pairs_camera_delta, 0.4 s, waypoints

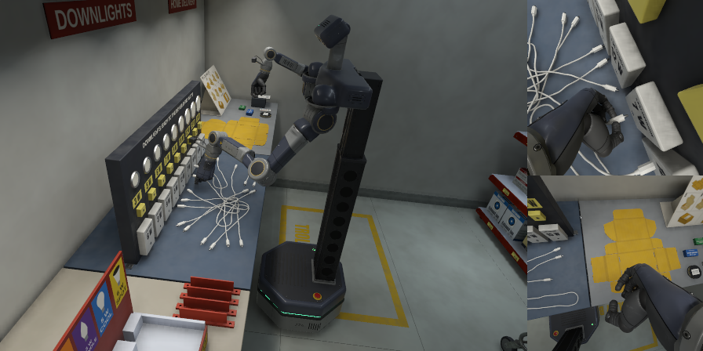R -22 -435 1822, 16 99 -3, -69 14 71, 10, tips 17 29 106, 18 65 108, 6 43 75, -10 41 66, -21 39 59. L -315 10 1546, -44 37 82, 11 -88 46, 1, tips 18 -35 106, 19 -56 107, 7 -45 63, -10 -43 56, -22 -42 51. Base. Camera 850, 8 -86 -50

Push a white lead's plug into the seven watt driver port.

R: position x=+0 y=+0 z=+0 grip=-1 thumb thumb_x=+0 thumb_y=+1 thumb_z=+0 index index_x=-1 index_y=+0 index_z=+0 middle middle_x=+0 middle_y=+0 middle_z=+0 ring ring_x=-1 ring_y=+0 ring_z=+0 little little_x=+0 little_y=+0 little_z=+0 | L: position x=-12 y=-2 z=+0 rotation rx=-0.1 ry=+1.5 rz=-1.2 grip=-1 thumb thumb_x=+2 thumb_y=-12 thumb_z=-7 index index_x=+3 index_y=+11 index_z=-6 middle middle_x=+0 middle_y=+0 middle_z=+0 ring ring_x=+0 ring_y=+0 ring_z=+0 little little_x=+1 little_y=+1 little_z=+1
